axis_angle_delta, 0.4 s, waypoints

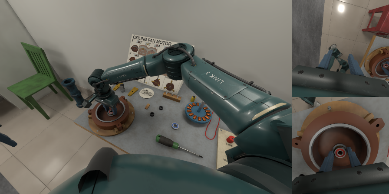R 498 37 39, 1 -1 -100, 70 71 0, 40. L 331 328 182, 0 0 -100, 70 -71 1, 46. Base. Head -18 46. Camera 106 -25 504, 66 -22 -72, -32 -95 0

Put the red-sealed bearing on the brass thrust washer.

right position: 0.0 0.0 0.3; rotation: 0.68 0.73 -0.11 0.9; gripper: 3.9
left position: 0.0 0.0 0.1
base: 0.0 0.0 0.0
